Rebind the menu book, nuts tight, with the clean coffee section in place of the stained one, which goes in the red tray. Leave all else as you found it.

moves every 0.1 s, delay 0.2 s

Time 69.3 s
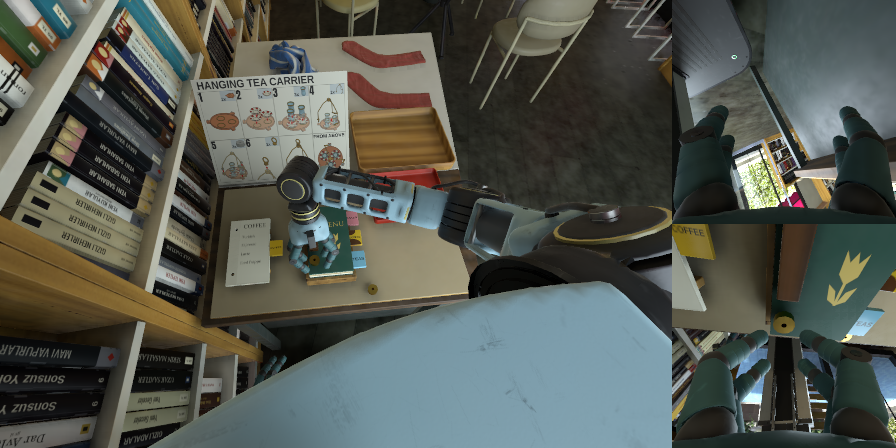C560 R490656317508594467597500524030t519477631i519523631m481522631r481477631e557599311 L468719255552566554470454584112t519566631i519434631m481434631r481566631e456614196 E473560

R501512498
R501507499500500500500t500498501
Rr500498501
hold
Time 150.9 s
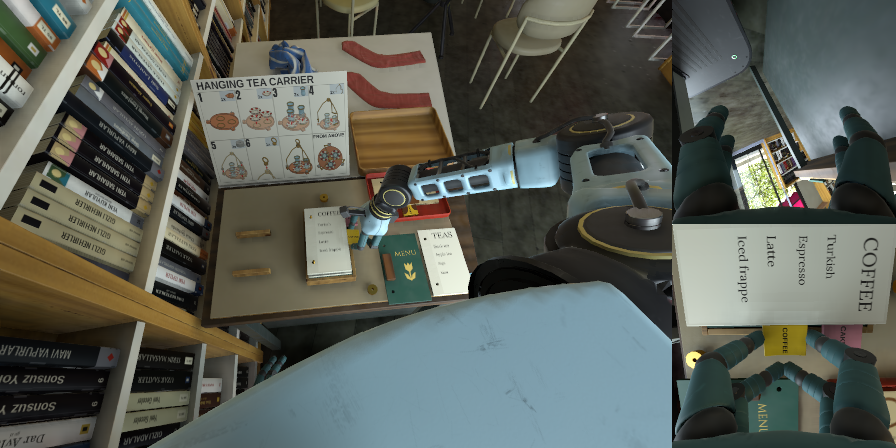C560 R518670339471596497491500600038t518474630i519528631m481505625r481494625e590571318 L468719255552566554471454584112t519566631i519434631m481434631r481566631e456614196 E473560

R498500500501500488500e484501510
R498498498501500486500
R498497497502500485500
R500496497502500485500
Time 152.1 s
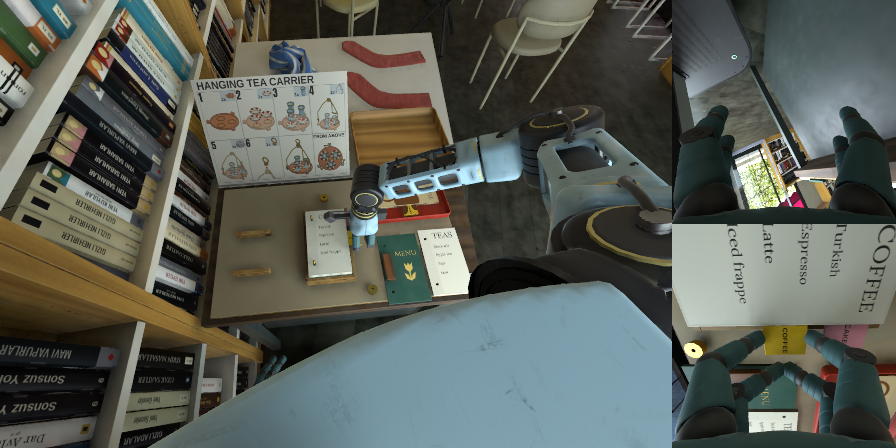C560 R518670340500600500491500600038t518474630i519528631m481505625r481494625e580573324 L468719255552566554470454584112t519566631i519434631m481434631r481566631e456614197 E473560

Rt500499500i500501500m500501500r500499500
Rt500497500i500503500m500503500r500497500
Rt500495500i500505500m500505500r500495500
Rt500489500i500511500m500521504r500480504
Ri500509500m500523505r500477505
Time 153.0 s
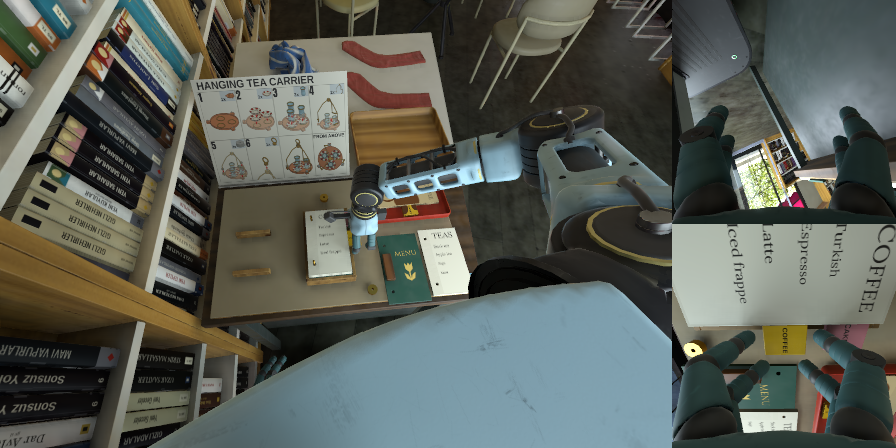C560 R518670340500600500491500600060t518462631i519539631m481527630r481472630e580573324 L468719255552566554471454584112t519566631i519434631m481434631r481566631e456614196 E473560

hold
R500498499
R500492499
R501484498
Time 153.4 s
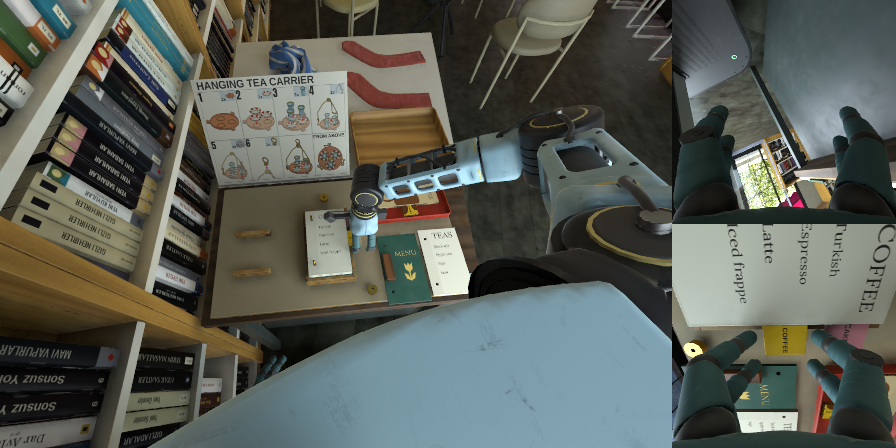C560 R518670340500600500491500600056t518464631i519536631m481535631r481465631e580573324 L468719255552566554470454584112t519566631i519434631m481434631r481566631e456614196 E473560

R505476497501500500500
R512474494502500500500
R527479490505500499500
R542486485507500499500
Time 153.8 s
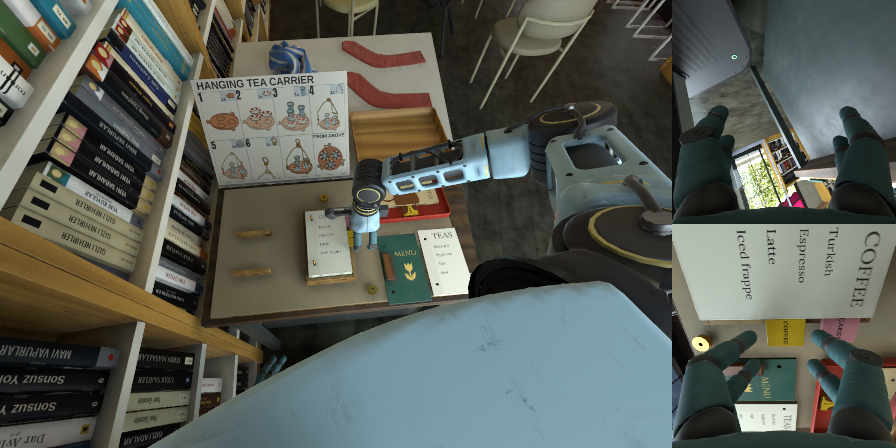C560 R519665339500600500490500600056t518464631i519536631m481535631r481465631e582571324 L468719255552566554470454584112t519566631i519434631m481434631r481566631e456614196 E473560

R557492480510500499500
R567495476511500500500
R573496474510500500500
R574496474508500500500
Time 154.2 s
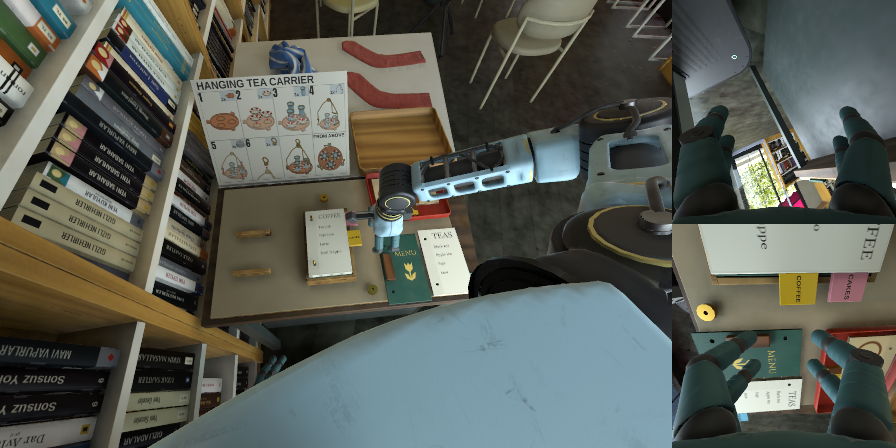C560 R533660335500600509491491599056t518464631i519536631m481535631r481465631e594565318 L468719255552566554470454584112t519566631i519434631m481434631r481566631e456614196 E473560

R574497474
R574499475500500499500
R575502476495500499500
R574504477491500499500
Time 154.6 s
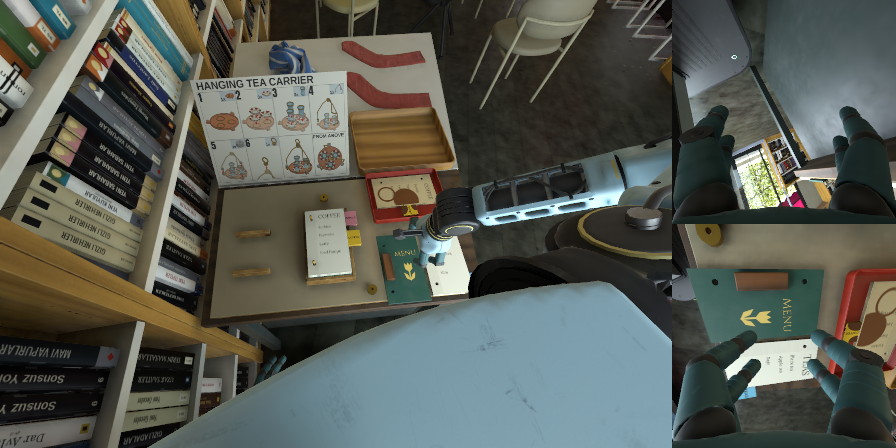C560 R557659327500598518490482598055t518464631i519536631m481535631r481465631e609555303 L467719255552566554471454584112t519566631i519434631m481434631r481566631e456614197 E473560

R573508478488500500500e511475472
R570514479488500500500e506485482
R560524483490500500500
R548532486493500500500
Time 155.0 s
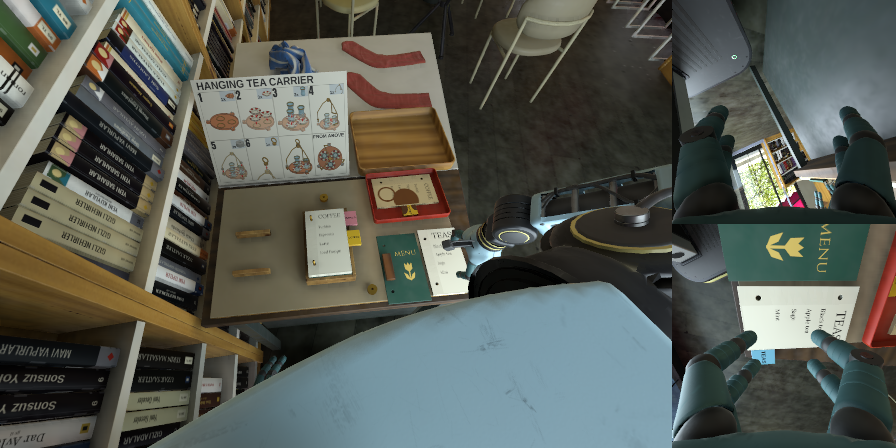C560 R582661319500600508490492599055t518464631i519536631m481535631r481465631e616544291 L467719255552566554471454584112t519566631i519434631m481434631r481566631e456614197 E473560

R531532490
R519525494
R509514497
R503506498
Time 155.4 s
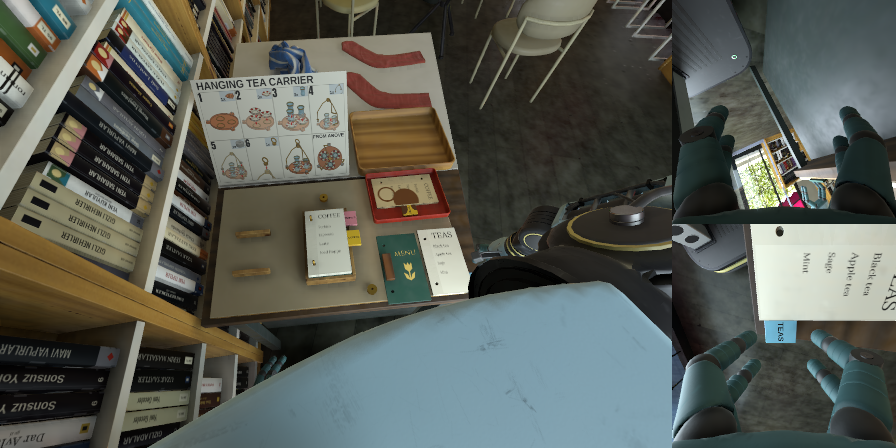C560 R597671315499600500490500600055t518464631i519536631m481535631r481465631e616545291 L467719255552566554471454584112t519566631i519434631m481434631r481566631e456614197 E473560

hold
hold
hold
hold
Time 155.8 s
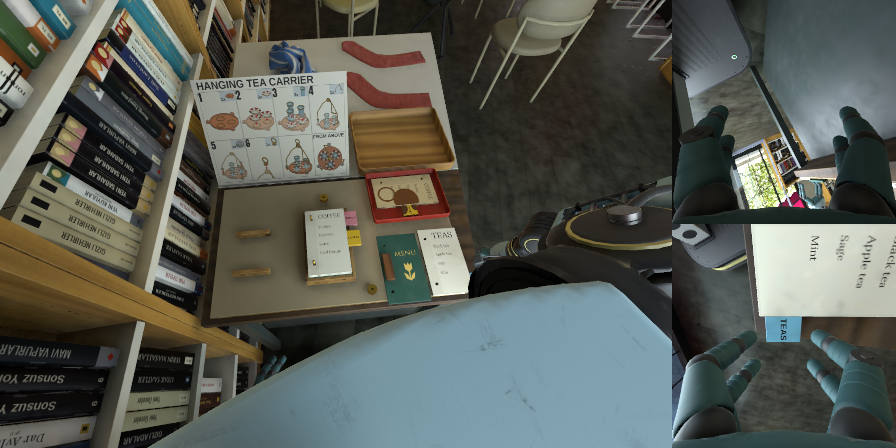C560 R599674314500600500490500600055t518464631i519536631m481535631r481465631e615547293 L467719255552566554471454584112t519566631i519434631m481434631r481566631e456614197 E473560

hold
R499499500
hold
hold
R499500500
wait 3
R499503499
R499508498
R499513498
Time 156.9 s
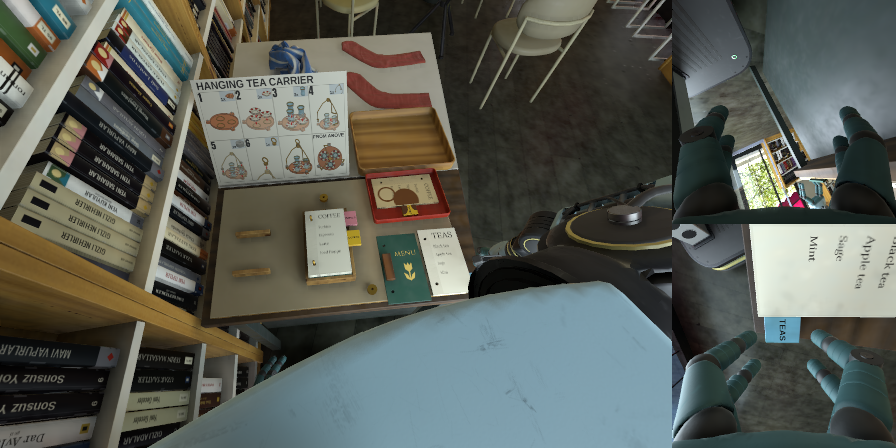C560 R599674315500600500490500600055t518464631i519536631m481535631r481465631e615547294 L467719255552566554471454584112t519566631i519434631m481434631r481566631e456614197 E473560

R499516498
R499515498
R499512498
hold
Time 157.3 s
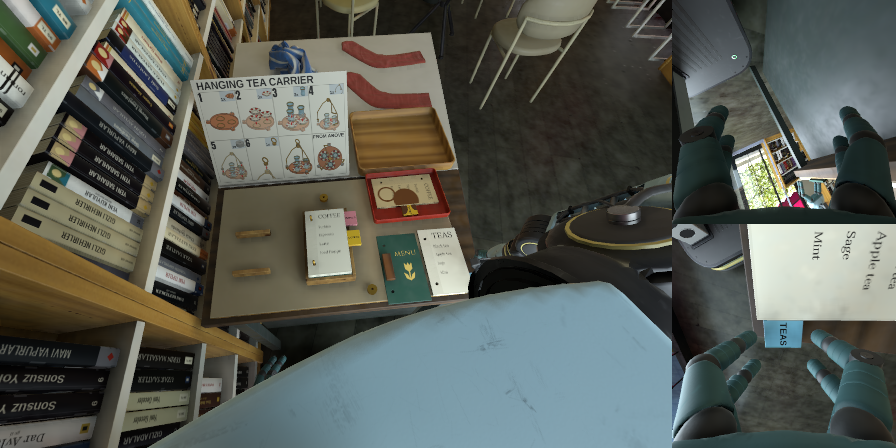C560 R599677314500600500490500600055t518464631i519536631m481535631r481465631e614550296 L467719255552566554471454584112t519566631i519434631m481434631r481566631e456614197 E473560

hold
R499500500
hold
hold
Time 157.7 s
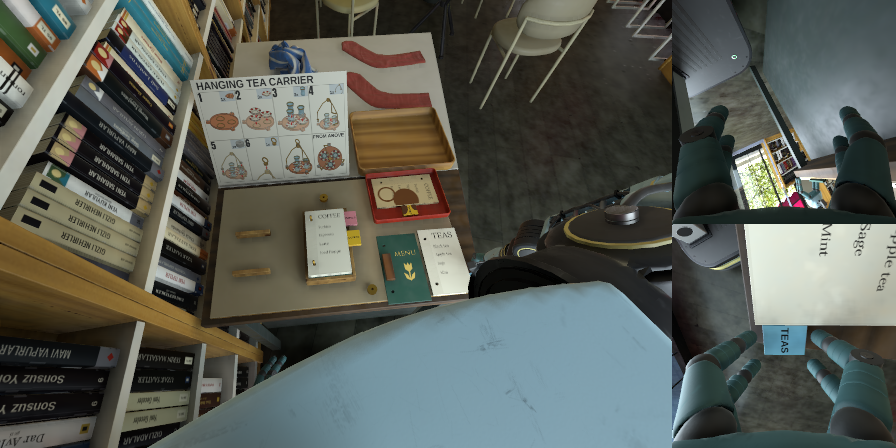C560 R599681314500600500490500600055t518464631i519536631m481535631r481465631e613552298 L467719255552566554471454584112t519566631i519434631m481434631r481566631e456614197 E473560

Rt500512500i500488500m500488500r500512500
hold
Rt500512500i500488500m500488500r500512500
Rt500501500i500497499m500495500r500505499
Rt500508498i500485496m500491497r500511496
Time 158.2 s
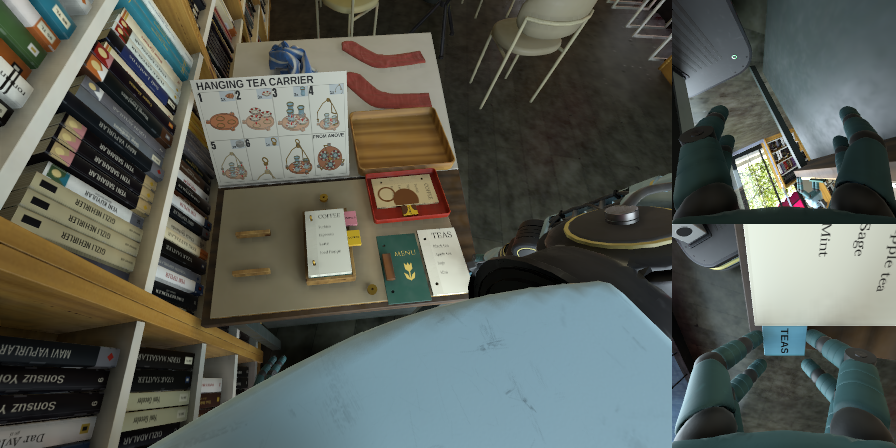C560 R598681314500600500490500600041t518473631i519530632m481526631r481474632e613552298 L467719255552566554471454584112t519566631i519434631m481434631r481566631e456614197 E473560

Rt500516494i500473490m500480492r500521491
Rt500522492i500465486m500473487r500527487
Ri500466486m500479490r500520490
Rt500523492i500464485m500487494r500513494
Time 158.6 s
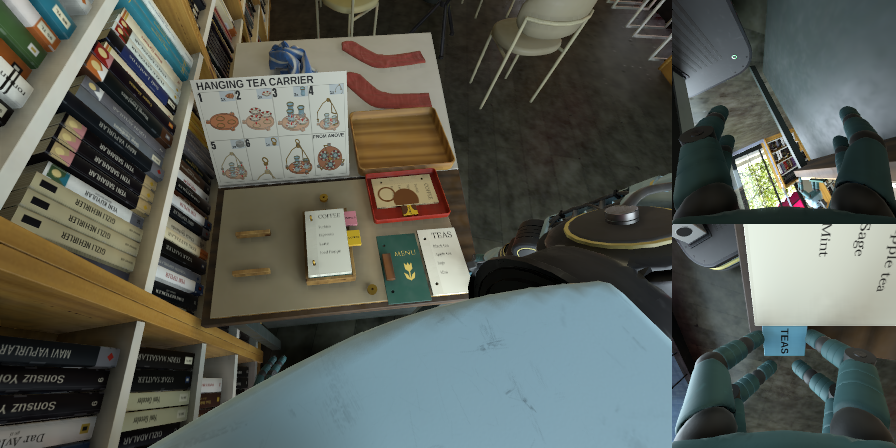C560 R599681314500600500490500600038t518474631i519528631m481512627r481488627e613552298 L467719255552566554471454584112t519566631i519434631m481434631r481566631e456614197 E473560

Rr500511496
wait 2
R500499499501500501500
R500497499502500504500
R500495498502500507500
R500494497503499510500
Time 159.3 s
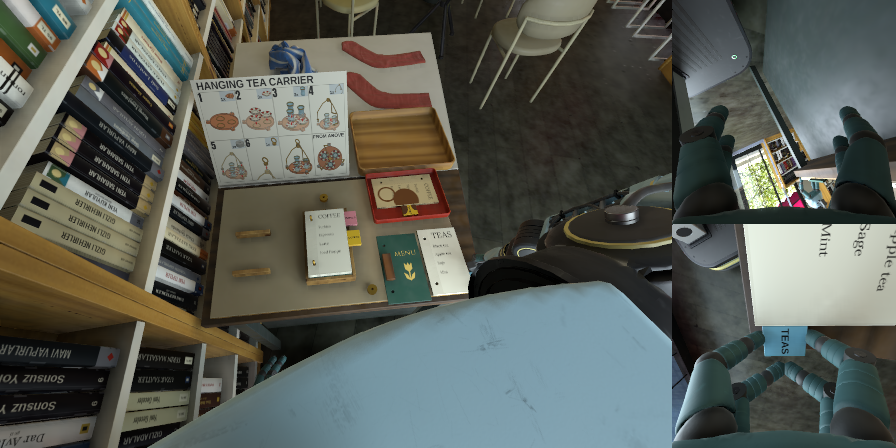C560 R599681314499600500490500600038t518474630i519528631m481506625r481495625e613552298 L467719255552566554471454584112t519566631i519434631m481434631r481566631e456614197 E473560

R500493498504499512500
R502487500505499513500
R503480501505500512500
R498474502505500513500e512486470
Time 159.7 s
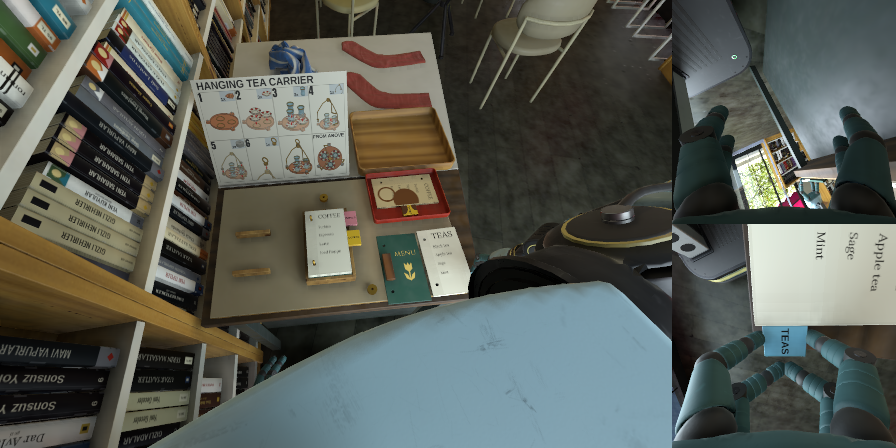C560 R598679313488599503490495599038t518474630i519528631m481506625r481495625e614550296 L467719255552566554471454584112t519566631i519434631m481434631r481566631e456614197 E473560

R490471501504500513500e511485468
R480473505503500511500e507487477
R469479511
R457486517501499503500
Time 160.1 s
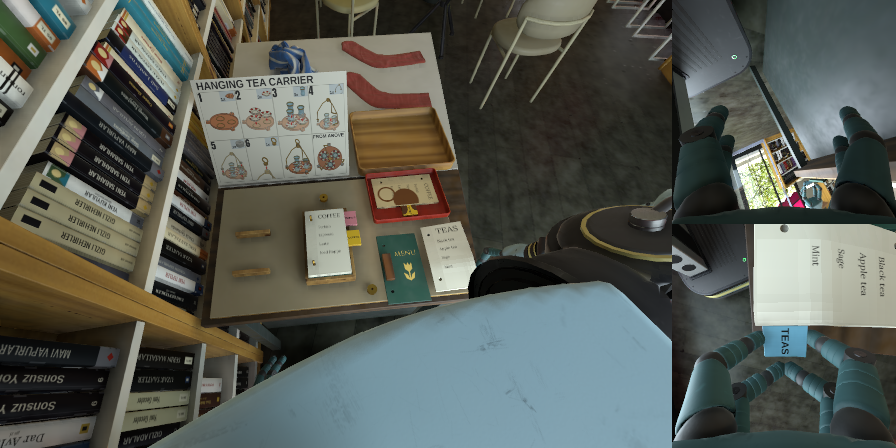C560 R598671314474596508491489599038t518474630i519528631m481506625r481495625e617545288 L467719255552566554471454584112t519566631i519434631m481434631r481566631e456614197 E473560

R446491522
R436493523
R430494524500500501500
R428493523
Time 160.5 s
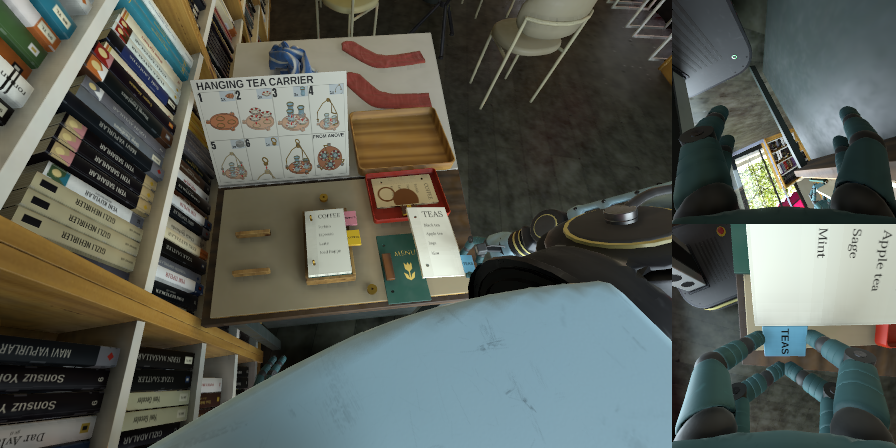C560 R584666320471595509490488599038t518474630i519528631m481506625r481495625e616542290 L467719255552566554471454584112t519566631i519434631m481434631r481566631e456614197 E473560

R429492521
R430492515
R429492509
R429493502
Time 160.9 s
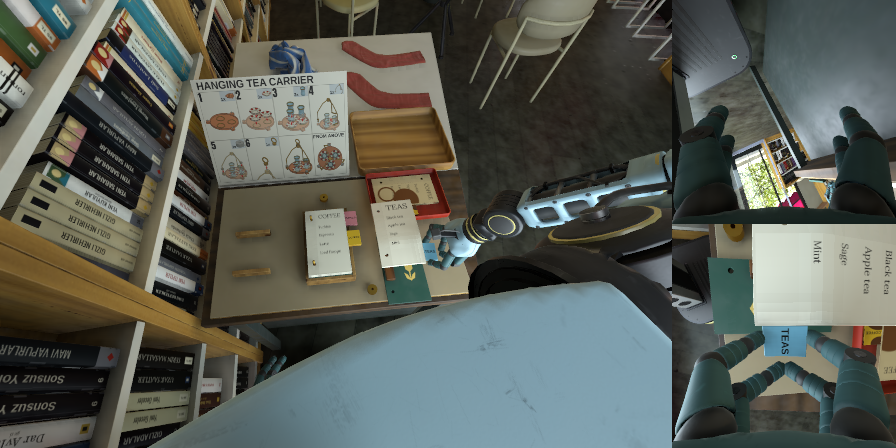C560 R561664327470595509490488599038t518474630i519528631m481506625r481495625e613547298 L467719255552566554471454584112t519566631i519434631m481434631r481566631e456614197 E473560

R429493495
R432493490
R438493487
R447494488
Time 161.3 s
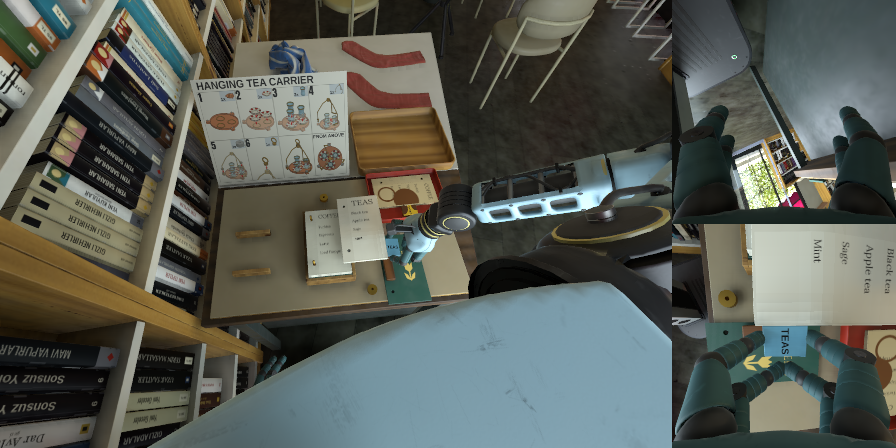C560 R535662328470595509491488599038t518474630i519528631m481506625r481495625e607560305 L467719255552566554471454584112t519566631i519434631m481434631r481566631e456614196 E473560

R459497490501500501500
R471500493
R484504495
R493506497500500501500
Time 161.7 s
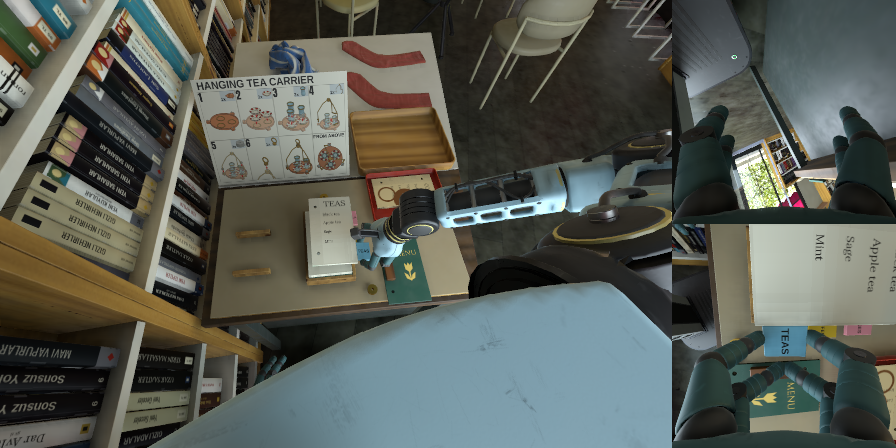C560 R521660325470595510491487599038t518474630i519528631m481506625r481495625e603568308 L468719255552566554471454584112t519566631i519434631m481434631r481566631e456614197 E473560

hold
hold
R500500499
hold
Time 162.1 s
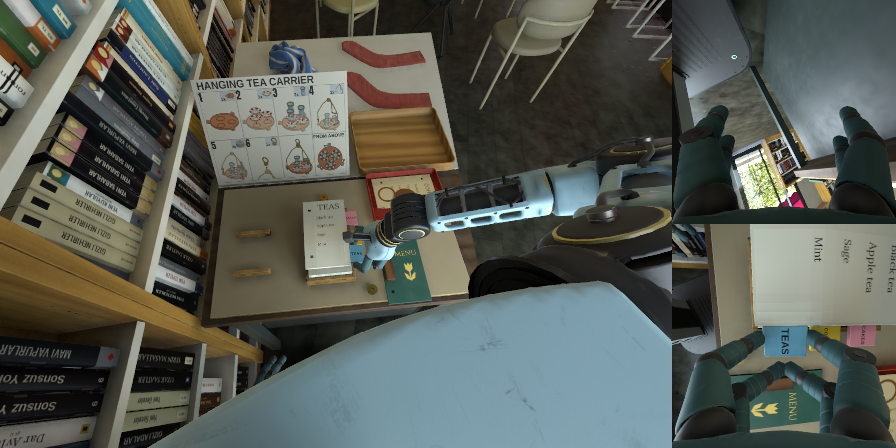C560 R518662324469595510491487599038t518474630i519528631m481506625r481495625e600571309 L468719255552566554471454584112t519566631i519434631m481434631r481566631e456614197 E473560

hold
hold
hold
hold
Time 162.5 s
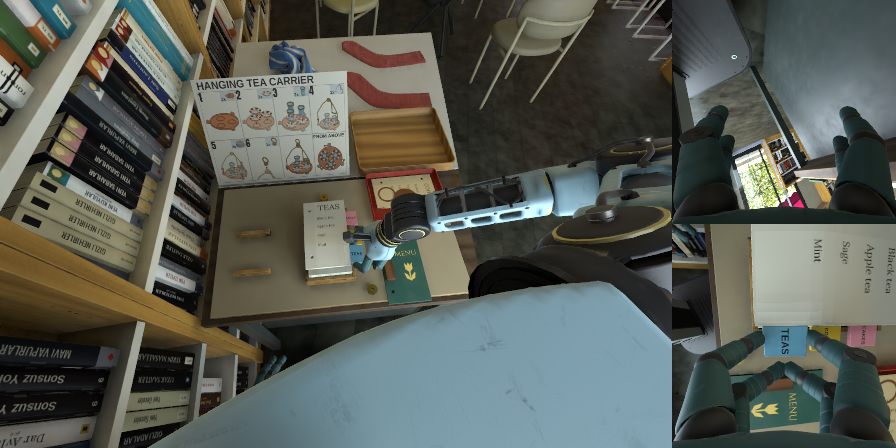C560 R518662324469595510491487599038t518474630i519528631m481506625r481495625e600571309 L468719255552566554471454584112t519566631i519434631m481434631r481566631e456614197 E473560

hold
R502501499500499500500
R503503499
R503504499
R501505498500499500500
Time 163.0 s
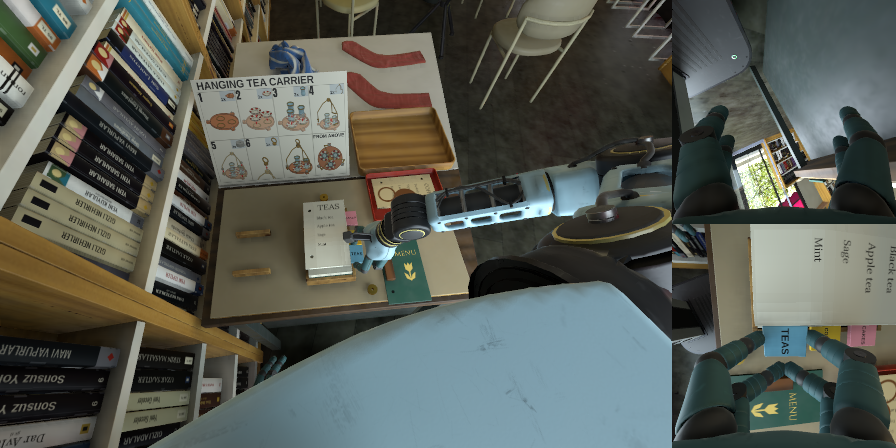C560 R518662324469595509491487599038t518474630i519528631m481506625r481495625e600571309 L468719255552566554471454584112t519566631i519434631m481434631r481566631e456614197 E473560

R500505498
R500505499
R500505499
R501504500
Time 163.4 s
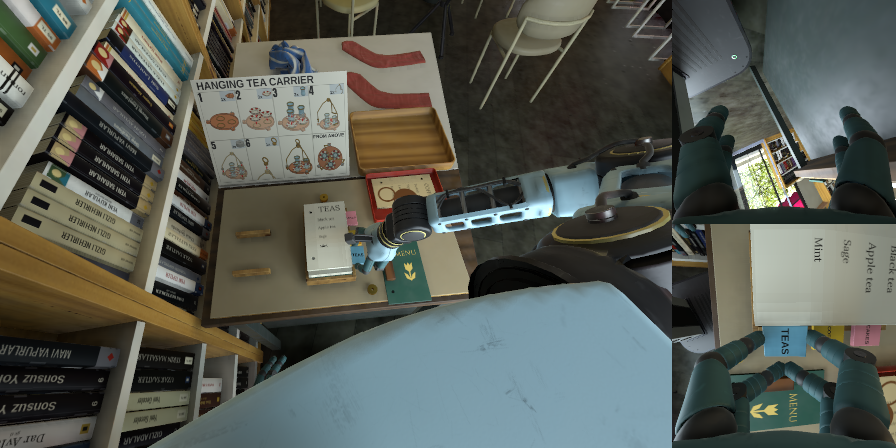C560 R519664324469595509490487599038t518474630i519528631m481506625r481495625e600572309 L468719255552566554471454584112t519566631i519434631m481434631r481566631e456614197 E473560

R500504500
R499504501
R498505499
R498505498
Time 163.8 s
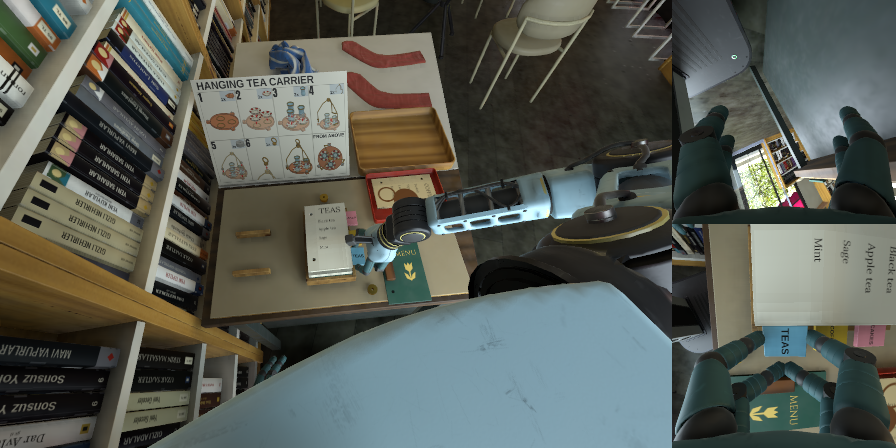C560 R519665324469595509490487599038t518474630i519528631m481506625r481495625e600572309 L468719255552566554471454584112t519566631i519434631m481434631r481566631e456614197 E473560

R499505497
R501505497
R501505498
R501504500e497500503
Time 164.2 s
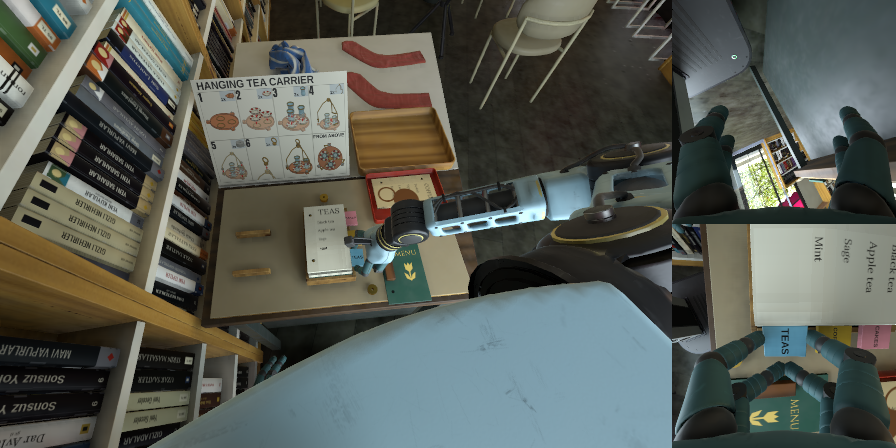C560 R519667324469595509490487599038t518474630i519528631m481506625r481495625e599574309 L468719255552566554471454584112t519566631i519434631m481434631r481566631e456614197 E473560

R500503501499500497500
R499502502499500494500
R498500500498500490500
R498498498497500488500
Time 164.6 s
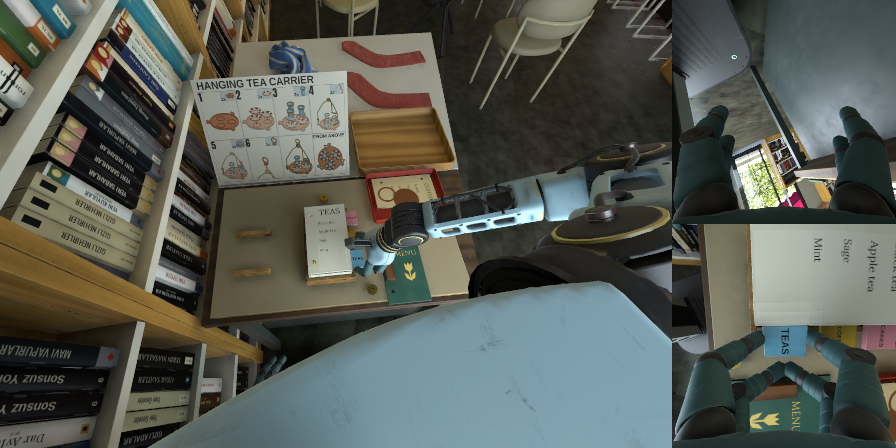C560 R519669324470595509490488599038t518474630i519528631m481506625r481495625e598574309 L468719255552566554471454584112t519566631i519434631m481434631r481566631e456614197 E473560

R499497497496500487500
R500497497496500487500
R500497499496500487500
R500497500496501487500
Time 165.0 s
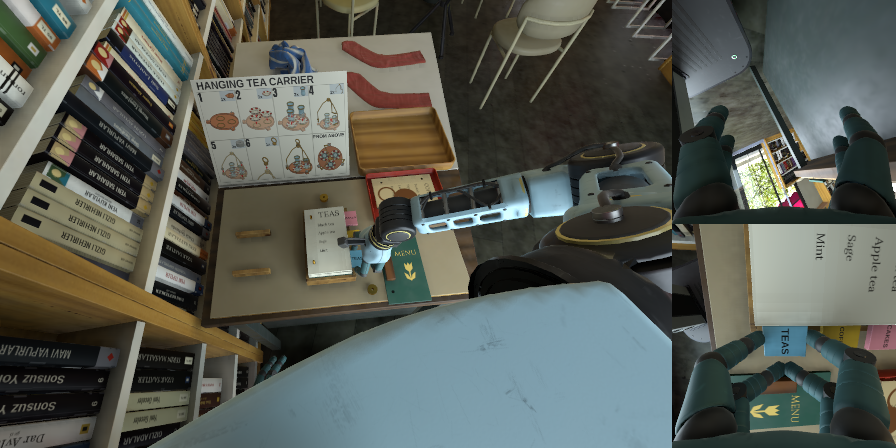C560 R519669324481598506488492599038t518474630i519528631m481506625r481495625e595576312 L468719255552566554471454584112t519566631i519434631m481434631r481566631e456614196 E473560

R499498501497501489500
R499498500498501491500
hold
hold
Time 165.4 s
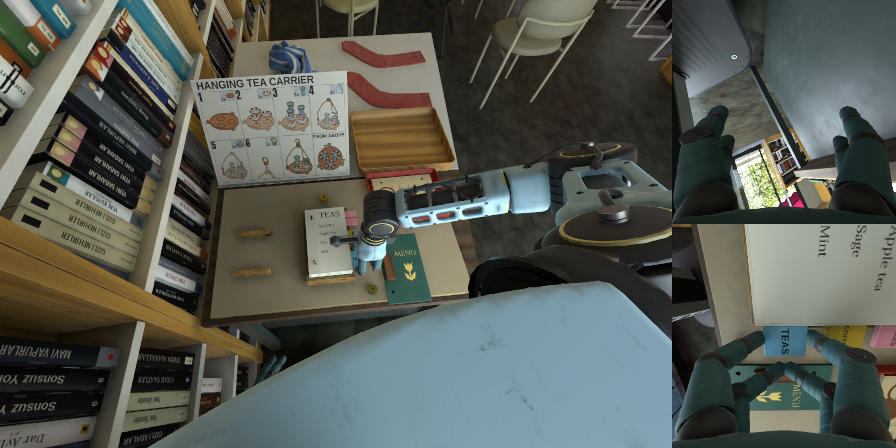C560 R520668324496600501488498599038t518474630i519528631m481506625r481495625e590579314 L468719255552566554471454584112t519566631i519434631m481434631r481566631e456614196 E473560

hold
hold
Rt500512497i500480495m500494497r500505497
Rt500501500i500501500m500499500r500499500
Rt500498500i500502500m500502500r500498500
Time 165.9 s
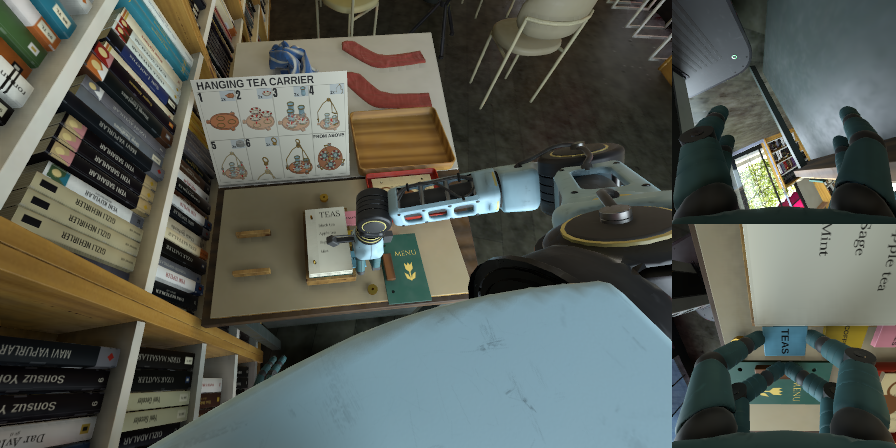C560 R520668324500600500489500599038t518474630i519528631m481506625r481495625e588580315 L468719255552566554470454584112t519566631i519434631m481434631r481566631e456614196 E473560

hold
hold
hold
R500495499
R500488499
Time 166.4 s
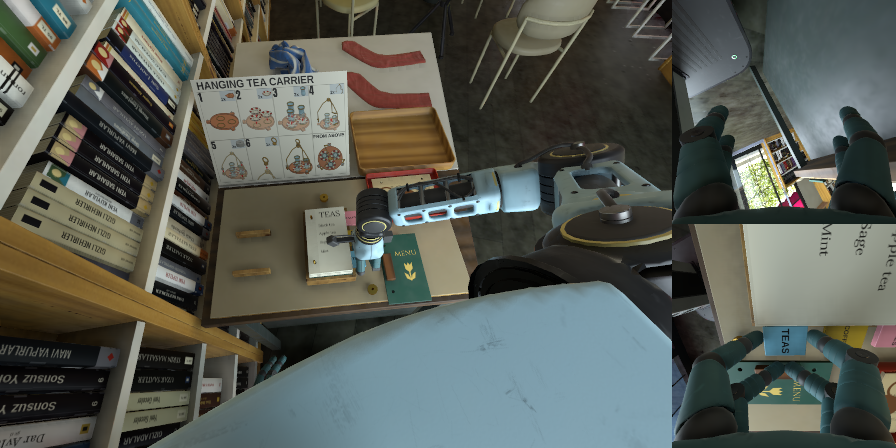C560 R520668324500600500489500599043t518472631i519531631m481508626r481493625e588580315 L468719255552566554471454584112t519566631i519434631m481434631r481566631e456614196 E473560

R500482500500497499500
R502480500501492498500
R504483501502483495500
R508488502504474493500
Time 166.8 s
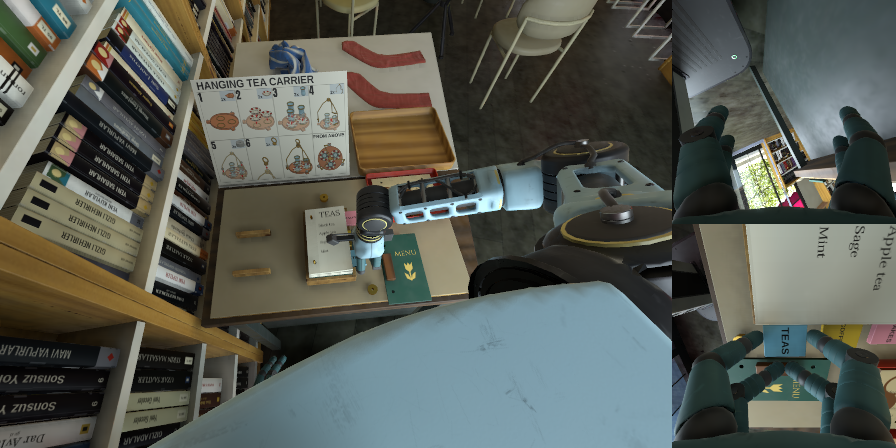C560 R520665324500600500488500599043t518472631i519531631m481509625r481493625e588579315 L468719255552566554470454584112t519566631i519434631m481434631r481566631e456614196 E473560

R511493503506464489500
R514496503507455487500i500498500
R515497503509449486500i500497499e497495505
R516497501511447487500t500502500e502493502
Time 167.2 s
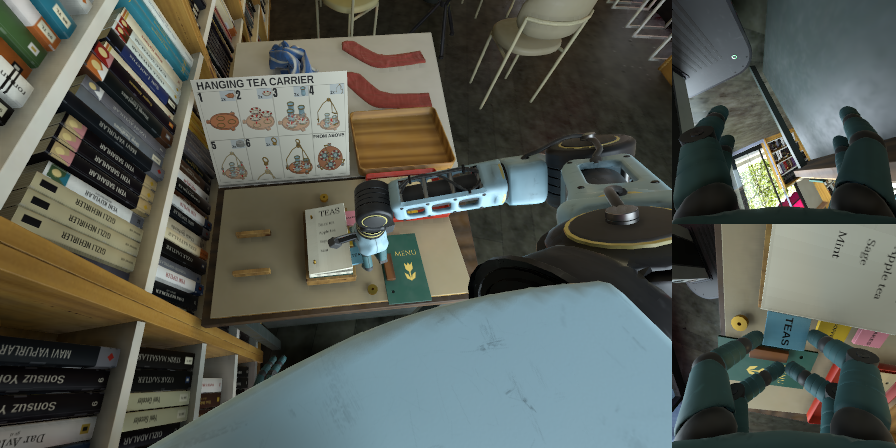C560 R522661325507600505464498593044t518472631i519532631m481509625r481493625e589577316 L468719255552566554470454584112t519566631i519434631m481434631r481566631e456614196 E473560

R516497499513447489500t500503500i500494499e509490499
R517497497515447491500t500503500i500490499
R517498496515449494500i500490499m500505501r500495501
R515501497514454495500i500494500m500512504r500486504
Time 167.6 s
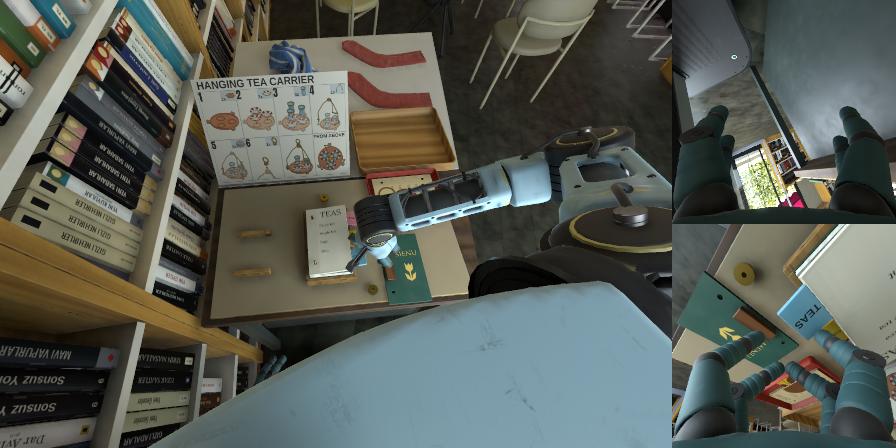C560 R527660326513596523418498557048t518473630i519537631m481509625r481493625e589575317 L468719254552566554470454584112t519566631i519434631m481434631r481566631e457614196 E473560

R515508498511463496500t500499501m500514505r500484505
R516518498508473497500m500512504r500486504
R516523498505483498500m500508502
R514524498503491500500m500505501r500495501
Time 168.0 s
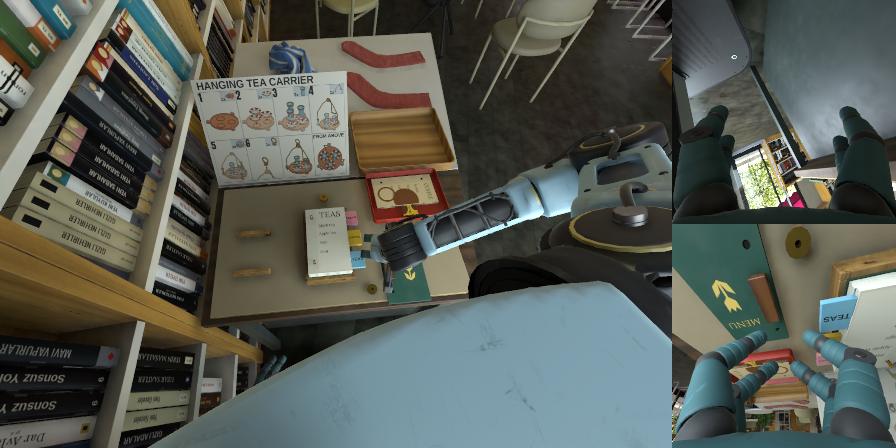C560 R532660327501590543400499506036t518475631i519527631m481517628r481483628e595571314 L467719255552566554470454584112t519566631i519434631m481434631r481566631e456614197 E473560

R510518499
hold
R501503499500500500500
R500500499
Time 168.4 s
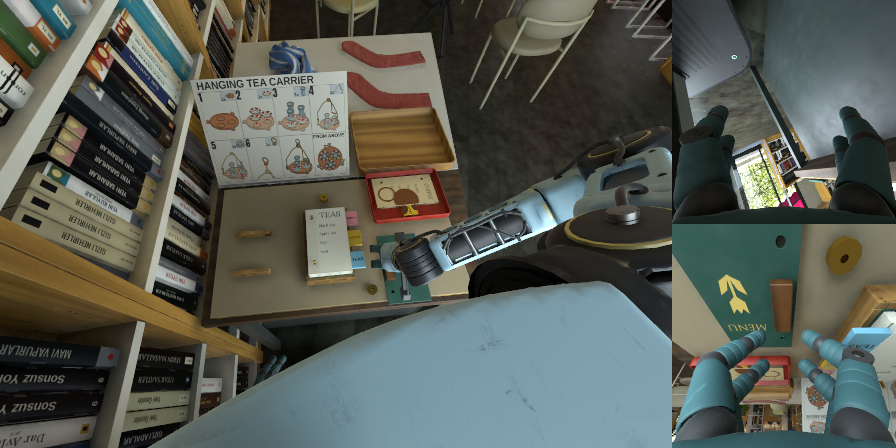C560 R537668327495588547400500490036t518474631i519526631m481525631r481475631e598572311 L467719255552566554471454584112t519566631i519434631m481434631r481566631e456614197 E473560

hold
hold
R499504499
R499509499
R499514499
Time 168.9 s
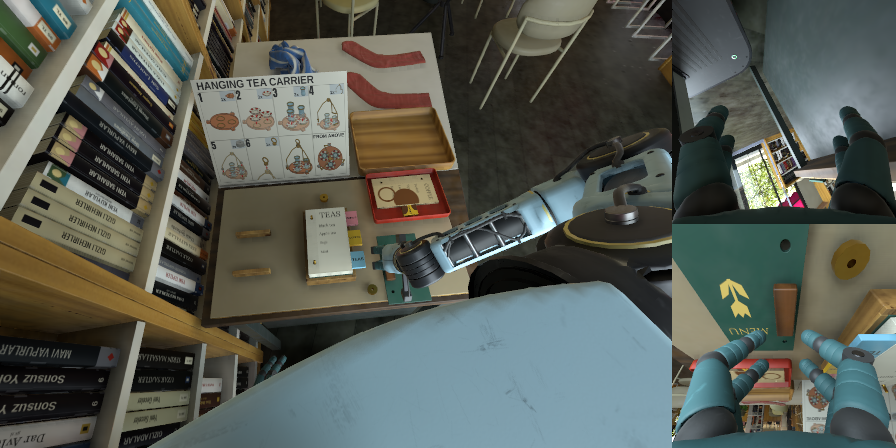C560 R537669326495588547401500490036t518474631i519526631m481525631r481475631e598572311 L468719255552566554471454584112t519566631i519434631m481434631r481566631e456614197 E473560

R499517499
R499516499500501500500
R499513499
R499507499
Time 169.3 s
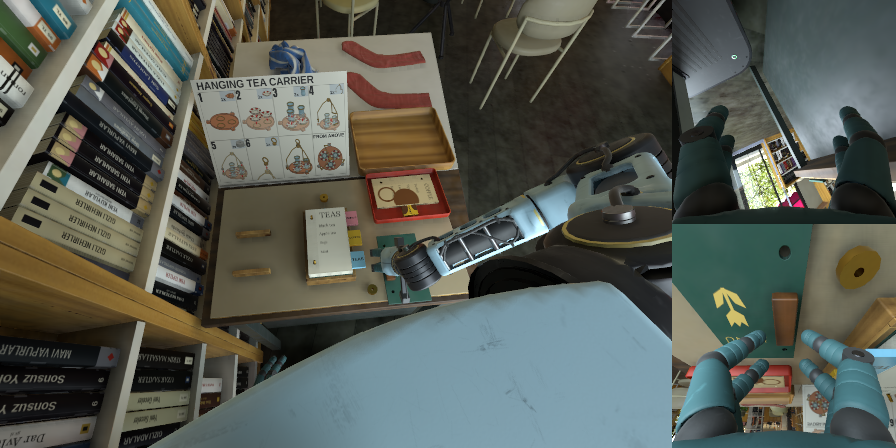C560 R537673326495588547400500490036t518474631i519526631m481525631r481475631e596574312 L468719255552566554471454584112t519566631i519434631m481434631r481566631e456614197 E473560

hold
hold
hold
Rt501507499i500494500m500495500r500505500
Rt501513499i500488500m500489500r500511500
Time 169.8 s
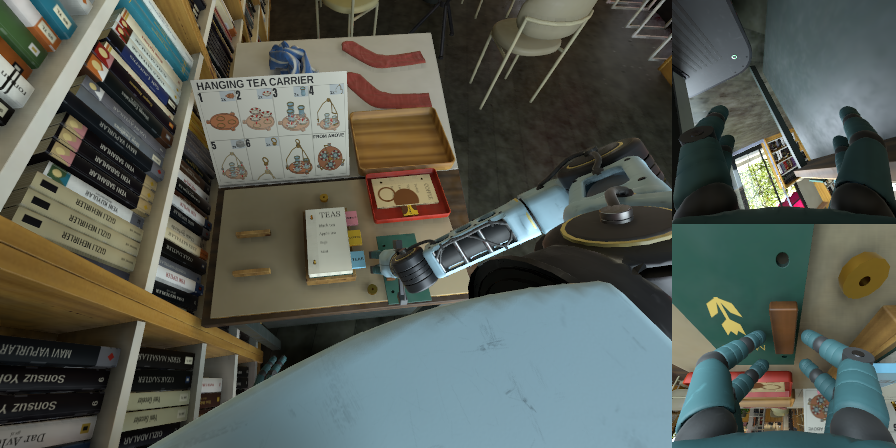C560 R537676326496588547400500491036t518474631i519526631m481525631r481475631e595577312 L468719255552566554471454584112t519566631i519434631m481434631r481566631e456614197 E473560

Rt500512500m500489500
Rt500511500i500490500m500489500r500511500
Rt500504497i500489495m500491496r500509496
Rt500512493i500476488m500481490r500519490
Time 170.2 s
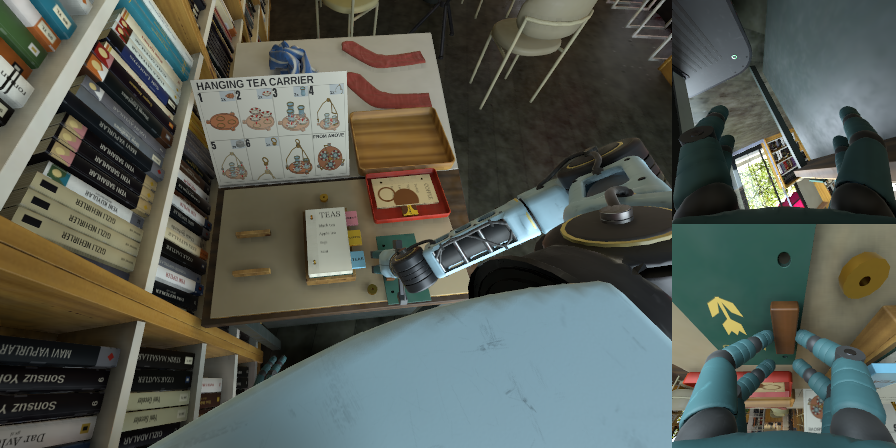C560 R537676326496588547400500491020t518483631i519519632m481516631r481483631e594577312 L468719255552566554471454584112t519566631i519434631m481434631r481566631e456614197 E473560

Rt500519489i500467480m500475484r500525484
Rt500514494i500477489m500487493r500513493
Rt500508498i500488495m500500499r500501500
Rt500507497i500489495m500501500r500499500
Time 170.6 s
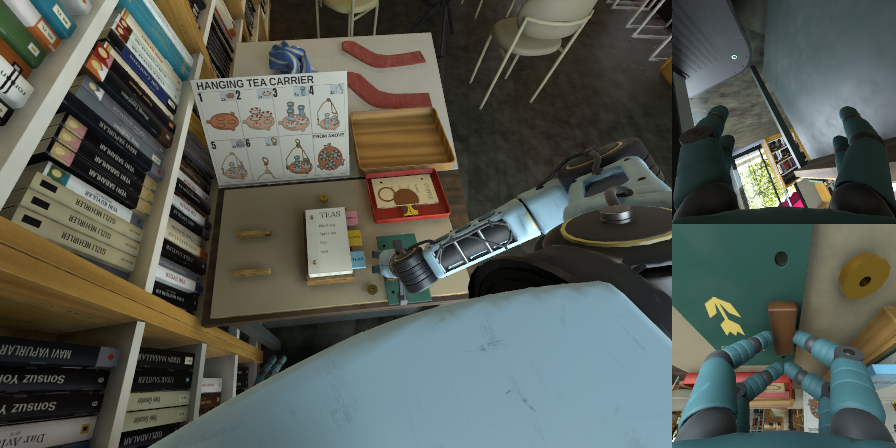C560 R537676326496588547400500491017t518483630i519516630m481505626r481495626e594577312 L468719255552566554471454584112t519566631i519434631m481434631r481566631e456614197 E473560

Rt500507498
hold
R500498499
R500491499
R500481499
R499466500t500510497i500485495m500496499r500504499
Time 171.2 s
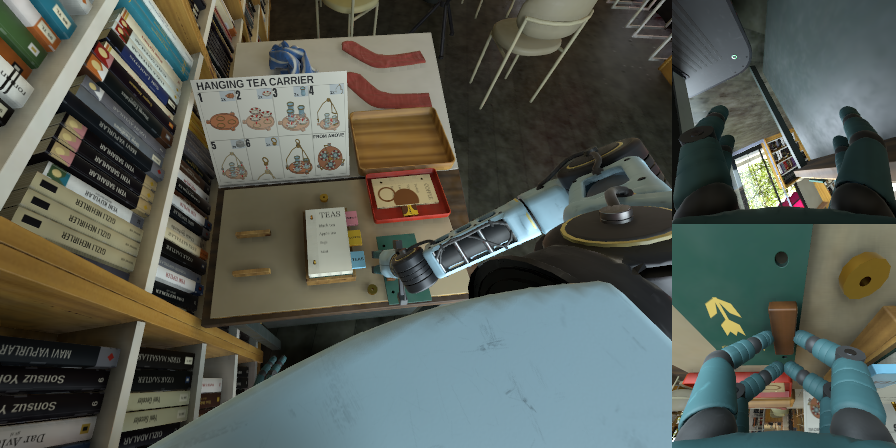C560 R537676326496588547400500491018t518483630i519517630m481507626r481493626e595577312 L468719255552566554471454584112t519566631i519434631m481434631r481566631e456614197 E473560

R497453500
R489449502t500512496i500484494m500495498r500505498e510477502
R478453505t500514495i500480492m500492497r500508497
R460467511t500516494i500477490m500489495r500511495
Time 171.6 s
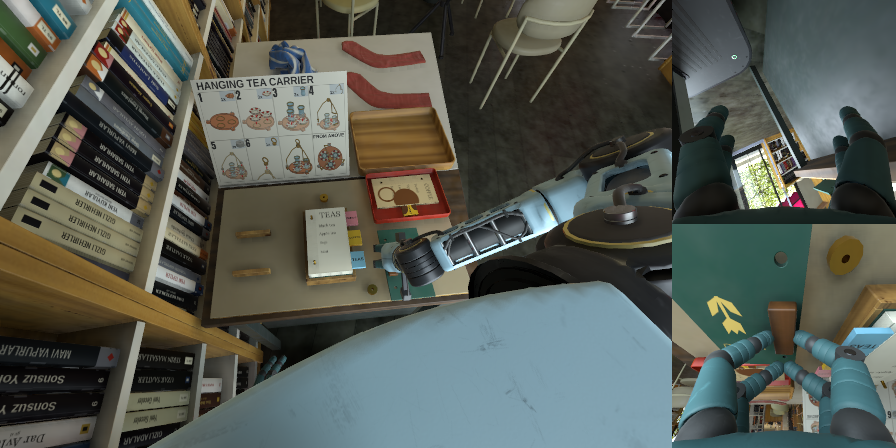C560 R536665327496588547400500491018t518483630i519517630m481506627r481493626e598572311 L468719255552566554471454584112t519566631i519434631m481434631r481566631e456614197 E473560

R444480516t500518493i500474488m500486493r500514493
R431491520t500519491i500471485m500484490r500516490
R425496521t500521490i500468482m500481488r500519488
R423497520
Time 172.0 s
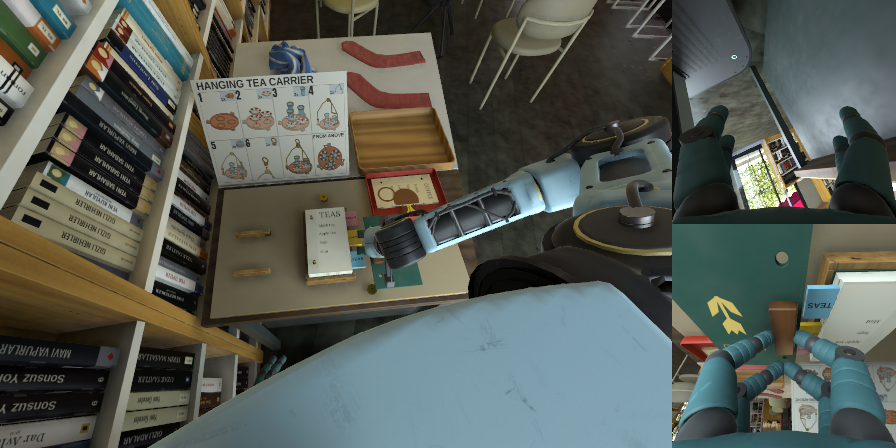C560 R523654331496588547400500491017t518484630i519517630m481505626r481494626e594570315 L467719255552566554471454584112t519566631i519434631m481434631r481566631e456614197 E473560

R426497519500499500500
R435497516e443512514
R448499513
R466504509
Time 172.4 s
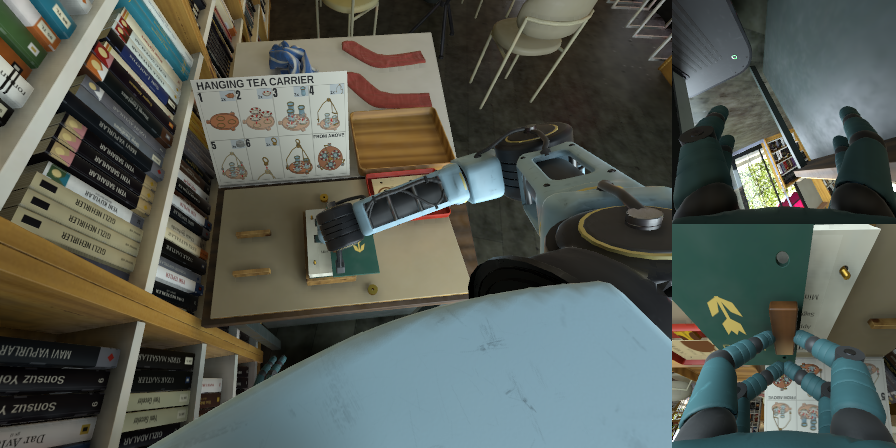C560 R496654338496589546400501491017t518484630i519517630m481505626r481495626e569580324 L468719255552566554470454584112t519566631i519434631m481434631r481566631e456614196 E473560

R481509505
hold
R498505499
R500501499
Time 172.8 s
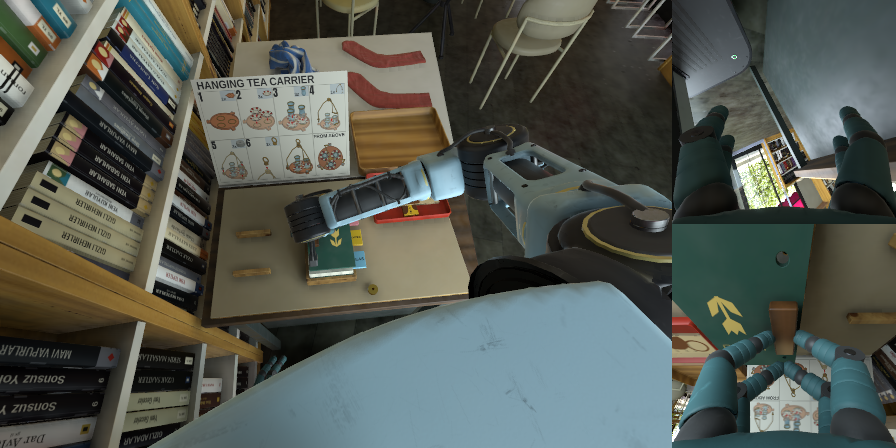C560 R487655341496589546400501490017t518484630i519517630m481505626r481495626e561581325 L468719255552566554470454584112t519566631i519434631m481434631r481566631e457614196 E473560

hold
hold
R501500499
R502502499501501500500
R502503499
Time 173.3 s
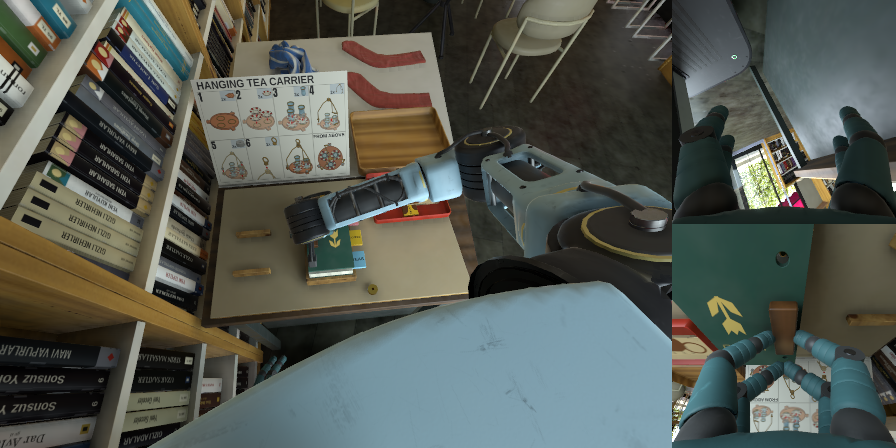C560 R487656341496588546400500490017t518484630i519517630m481505626r481495626e561582325 L468719255552566554470454584112t519566631i519434631m481434631r481566631e456614196 E473560

R501504499
R501503500500500500500
R501503500
R501502500
